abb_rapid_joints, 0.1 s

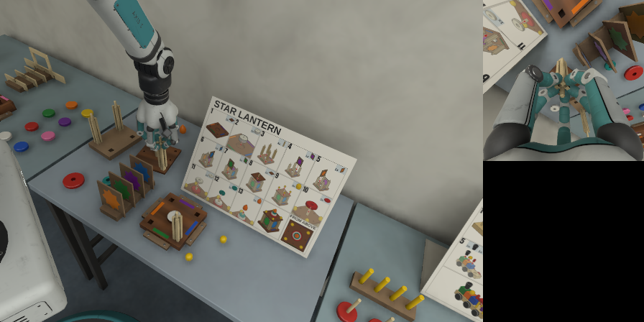R joints -32 35 112 1 33 -82, 479 263 153, 0 1 -100, -38 92 1, 11, tips 0 -16 143, 13 -3 142, 6 10 142, -5 11 141, -13 -3 142. Torso joints 784. Base. Camera 214 -346 755, 50 51 -70, 79 -59 13
MoveAbsJ [-31.7,34.5,111.6,1.3,33.4,-81.9], vmax, fine, tool0;
g_MoveTo 10.6;
Set_thumb [0.0,-16.3,142.9];
Set_index [13.3,-3.2,142.4];
Set_middle [5.7,10.4,141.8];
Set_ring [-5.0,10.7,141.1];
Set_little [-12.8,-2.8,142.2];
Set_torso [784.1];
Set_base [0.0,0.0,0.0];

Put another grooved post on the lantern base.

MoveAbsJ [-24.4,32.3,116.6,1.4,30.8,-90.3], vmax, fine, tool0;
g_MoveTo 26.1;
Set_thumb [0.0,13.6,119.2];
Set_index [-24.9,7.7,102.9];
Set_middle [-12.3,-22.4,105.7];
Set_ring [10.0,-21.3,109.1];
Set_little [26.2,4.2,102.2];
